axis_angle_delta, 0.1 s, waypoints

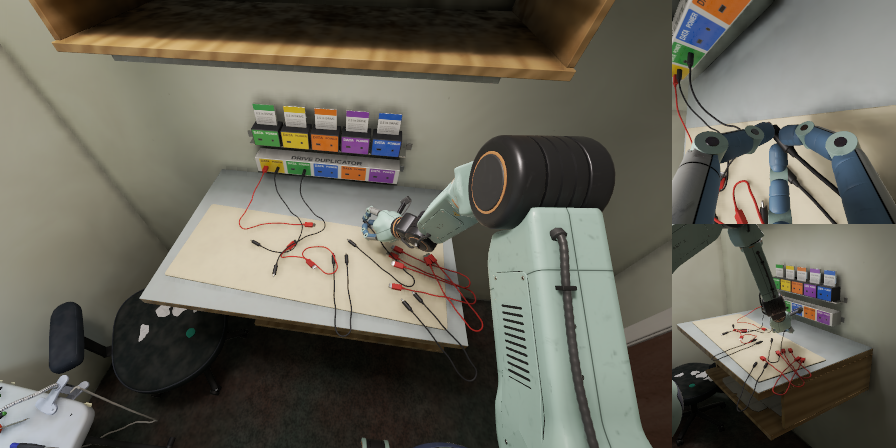R 617 198 886, 56 52 -64, -47 -44 -76, 11, tips 0 -19 147, 9 -2 142, -12 0 144. Base. Head 8 50. Camera 46 221 1555, 64 9 -77, 14 -99 0

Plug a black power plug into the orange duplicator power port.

position: 4.3 2.0 3.2; rotation: -0.21 0.45 -0.87 14.3; gripper: 1.1; thumb: 0.0 0.0 0.0; index: -1.9 -0.2 -1.1; middle: 2.1 -0.4 -1.2
base: 0.0 0.0 0.0
head: -0.3 0.2
